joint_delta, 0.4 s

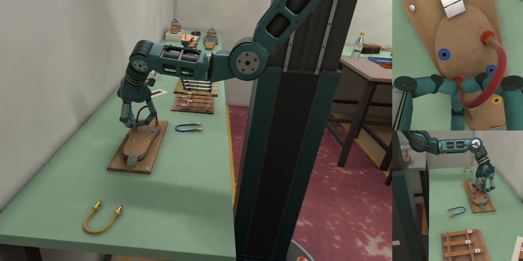R joints 97 24 69 -29 -64 -130, -25 -477 47, 2 -1 -100, 78 63 0, 5, tips 0 -10 137, 12 7 136, -7 4 136. Torso joints 764. Base. Camera 757 -250 458, -89 -4 -46, -8 100 6

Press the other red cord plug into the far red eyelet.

R500502489498507504495t500510493i487492490m513493489 B500500500
